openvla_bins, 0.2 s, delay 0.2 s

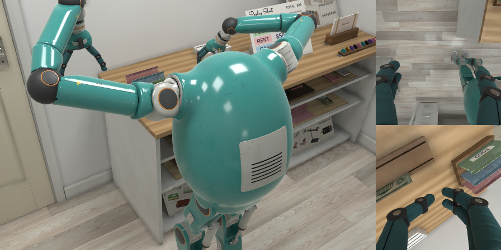R 72 -278 1847, -45 57 68, -89 -24 -39, 12, tips 0 -15 146, 12 14 147, -12 14 147. L -346 -174 1326, -3 80 60, 86 -29 42, 126, tips 0 75 145, 12 -74 147, -12 -74 147. Base. Camera 1059, 2 -80 -60

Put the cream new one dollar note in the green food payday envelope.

167 125 133 120 136 126 25 128 128 128 128 128 128 128 128 128 128 128 128 128 128 128 255 128 128 128 128 128 128 128 128 128 128 128 128
